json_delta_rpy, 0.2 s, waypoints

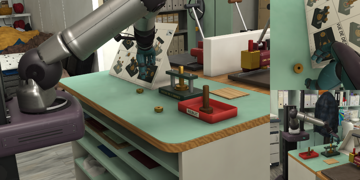R 498 295 78, 0 0 -100, 42 91 0, 47, tips 15 16 124, 23 78 125, 7 77 125, -10 40 66, -22 39 59. Camera -53 -908 382, 38 89 -27, 91 -41 -7

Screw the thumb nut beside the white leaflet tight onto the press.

{"arm": {"position": {"x": -12.5, "y": 13.5, "z": -35.4}, "rotation": {"roll": 0.4, "pitch": 0.1, "yaw": 6.9}, "thumb": {"thumb_x": -0.1, "thumb_y": -0.3, "thumb_z": 0.0}, "middle": {"middle_x": 0.0, "middle_y": 0.1, "middle_z": 0.0}, "ring": {"ring_x": 0.0, "ring_y": 0.0, "ring_z": 0.1}, "little": {"little_x": 0.1, "little_y": 0.0, "little_z": 0.0}}}
